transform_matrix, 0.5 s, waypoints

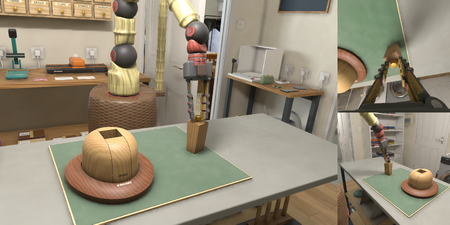R 547 267 149, 31 3 -95, -11 99 0, 31. Base. Camera 1430 21 453, -94 15 -32, 14 99 6
matrix: -0.945 -0.107 0.310 0.547 -0.103 0.994 0.030 0.267 -0.312 -0.003 -0.950 0.149; gripper: 0.031
base: 0.000 0.000 0.000

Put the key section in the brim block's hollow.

matrix: -0.945 -0.115 0.305 0.547 -0.108 0.993 0.040 0.267 -0.307 0.005 -0.952 0.149; gripper: 0.011
base: 0.000 0.001 0.000
